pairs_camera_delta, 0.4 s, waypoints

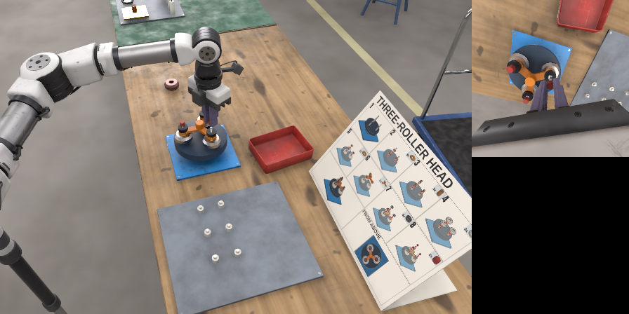R -68 -101 1056, 0 69 73, 72 51 -48, 13. Base. Camera 842, 1 -69 -72

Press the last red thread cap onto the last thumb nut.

position x=+0 y=+13 z=+14 rotation rx=+0.0 ry=+0.1 rz=-0.1 grip=-13 | base forward=+0 left=+0 turn_left=+0.0
